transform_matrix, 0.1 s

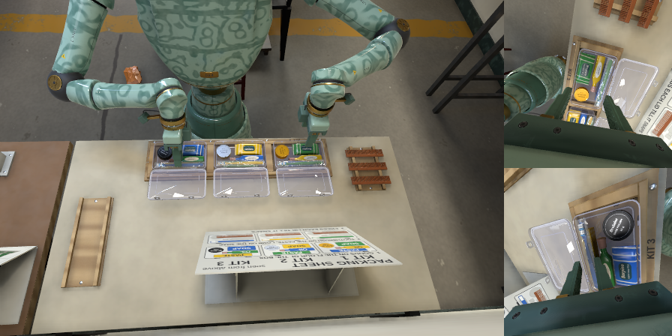R 424 -97 57, 40 -1 -91, -91 1 -40, 24. L 390 288 133, 0 -1 -100, 100 0 0, 60. Base. Camera 871 47 883, -44 8 -89, 6 100 6
right matrix: -0.016 -0.914 0.404 0.424 -1.000 0.013 -0.011 -0.097 0.005 -0.405 -0.915 0.057; gripper: 0.024
left matrix: 0.004 1.000 0.004 0.390 1.000 -0.004 -0.008 0.288 -0.008 0.004 -1.000 0.133; gripper: 0.060
base: 0.000 0.000 0.000

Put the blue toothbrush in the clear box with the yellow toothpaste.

right matrix: -0.016 -0.917 0.398 0.424 -1.000 0.013 -0.012 -0.097 0.006 -0.399 -0.917 0.062
base: 0.000 0.000 -0.001
